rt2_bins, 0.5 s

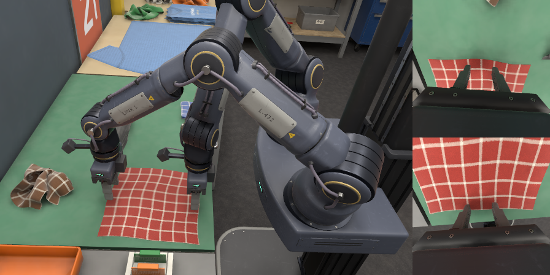R 352 64 768, 0 0 -100, -1 -100 0, 45. L 577 52 781, 0 -1 -100, -7 -100 1, 45. Base. Camera 381 661 1443, -6 -79 -61, -100 2 7

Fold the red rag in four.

0 128 128 126 128 128 128 152 128 127 119 130 127 136 152 128 128 128
